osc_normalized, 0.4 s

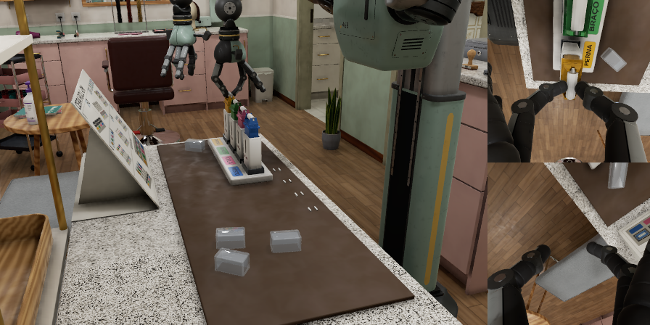R 564 -298 980, 1 0 -100, 59 81 1, 45, tips 0 -32 145, 23 99 132, 0 30 147, -23 103 129. L 455 -143 944, 1 0 -100, 100 -2 1, 8, tips 0 17 145, 23 -92 138, 0 -9 147, -23 -92 138. Base. Camera 757 1137 1231, -24 -90 -37, -96 26 -3

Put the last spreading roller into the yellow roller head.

[0.000, 0.000, 0.000, 0.000, 0.000, 0.000, 0.28, 0.000, 0.000, 0.000, 0.000, 0.000, 0.000, 0.000, 0.000, 0.000, 0.000, 0.000, 0.000, 0.001, -0.002, -0.033, 0.000, 0.000, 0.000, 1.00, 0.000, 0.000, 0.000, 0.000, 0.000, 0.000, 0.000, 0.000, 0.000, 0.000, 0.000, 0.000, 0.000, 0.000, 0.000]
